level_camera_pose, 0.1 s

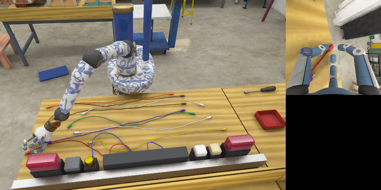R -565 926 500, -68 57 -47, -73 -41 55, 28, tips 0 -23 147, 19 11 146, -19 11 147. Base. Camera 962, 2 72 70, 100 -2 0
R359731375432557453427459555028t500500500i500500500m500500500 B500500500

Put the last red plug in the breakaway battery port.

R356735373432557453427459555013t500508500i494497500m505498500
